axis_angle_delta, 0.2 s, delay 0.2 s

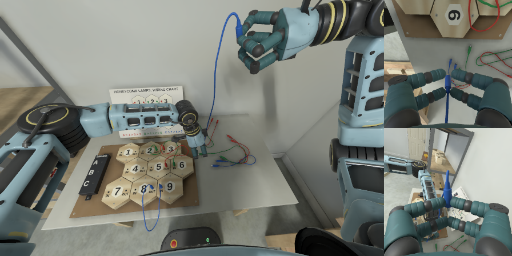R 435 -122 580, 29 91 -29, 93 -20 30, 5, tips 19 -10 107, 19 11 108, -19 5 106, -19 -5 106. L 432 -73 185, -4 -26 -96, 100 0 -4, 7, tips 19 12 109, 19 -11 109, -19 -11 109, -19 11 109. Base. Head -5 48. Camera 133 -8 671, 67 -6 -74, -9 -100 0

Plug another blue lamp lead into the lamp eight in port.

right position: 0.0 0.0 0.0; gripper: 0.0; thumb: 0.0 0.6 -0.4; index: 0.0 -1.1 -0.8; middle: 0.0 -0.9 -0.7; ring: 0.0 0.9 -0.7
left position: -0.1 -0.1 0.0; gripper: 0.0; thumb: 0.0 -0.8 0.0; index: 0.0 0.8 0.0; middle: 0.0 0.0 0.0; ring: 0.0 -0.1 -0.1
base: 0.0 0.0 0.0
